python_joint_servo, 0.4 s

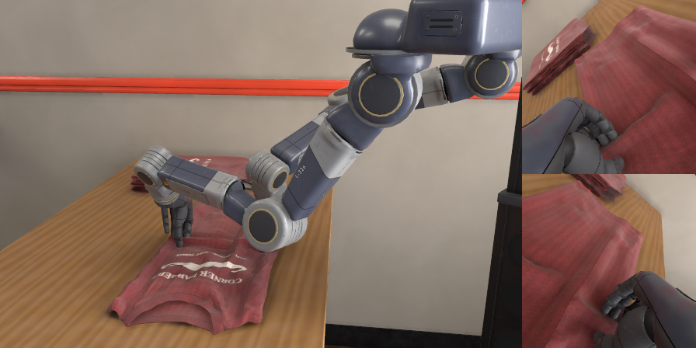R joints -28 72 -100 54 56 -100 144, 427 113 818, 3 2 -100, 57 -82 0, 24, tips 15 24 125, 21 62 126, 4 63 125, -13 60 122, -27 64 109. L joints 22 40 -15 59 43 -81 -65, 589 224 818, 1 0 -100, -57 82 0, 21, tips 14 -25 125, 21 -61 126, 4 -61 126, -12 -61 122, -28 -60 109. Torso joints 587. Base. Camera -334 941 1309, 66 -70 -28, -73 -68 0
right.servo_j([-0.491, 1.250, -1.743, 0.950, 0.981, -1.749, 2.506])
right.gripper.move(0.024)
right.move_thumb(0.015, 0.024, 0.125)
right.move_index(0.021, 0.062, 0.126)
right.move_middle(0.004, 0.063, 0.125)
right.move_ring(-0.013, 0.060, 0.122)
right.move_little(-0.027, 0.064, 0.109)
left.servo_j([0.386, 0.702, -0.263, 1.022, 0.755, -1.416, -1.135])
left.gripper.move(0.021)
left.move_thumb(0.014, -0.025, 0.125)
left.move_index(0.021, -0.061, 0.126)
left.move_middle(0.004, -0.061, 0.126)
left.move_ring(-0.012, -0.061, 0.122)
left.move_little(-0.028, -0.060, 0.109)
torso.move(0.587)
base.move(0.000, 0.000, 0.000)

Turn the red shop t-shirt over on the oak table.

right.servo_j([-0.497, 1.246, -1.744, 0.937, 0.982, -1.744, 2.501])
right.gripper.move(0.000)
right.move_thumb(0.015, 0.035, 0.124)
right.move_index(0.021, 0.052, 0.125)
right.move_middle(0.004, 0.056, 0.125)
right.move_ring(-0.013, 0.052, 0.122)
right.move_little(-0.027, 0.056, 0.109)
left.servo_j([0.385, 0.700, -0.264, 1.008, 0.753, -1.410, -1.141])
left.gripper.move(0.000)
left.move_thumb(0.015, -0.035, 0.125)
left.move_index(0.021, -0.052, 0.126)
left.move_middle(0.004, -0.053, 0.125)
left.move_ring(-0.012, -0.052, 0.122)
left.move_little(-0.028, -0.052, 0.109)
